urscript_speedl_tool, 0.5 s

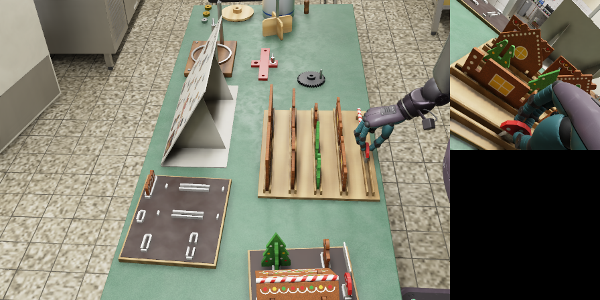R 337 996 1170, -24 97 2, -96 -24 10, 8, tips 15 34 124, 24 57 126, 6 58 125, -10 40 66, -21 39 59. Base. Camera 1058, -4 64 76, 100 6 0

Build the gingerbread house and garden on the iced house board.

speedl(in_tool([0.000, 0.000, 0.003, 0.00, 0.00, 0.00]), a=5)
rq_move(255)
set_thumb([0.002, 0.019, -0.005])
set_index([-0.002, -0.010, -0.003])
set_middle([0.000, -0.008, -0.004])
set_ring([0.000, 0.000, -0.004])
set_little([0.000, -0.001, -0.004])
set_base([0.000, 0.000, 0.000])
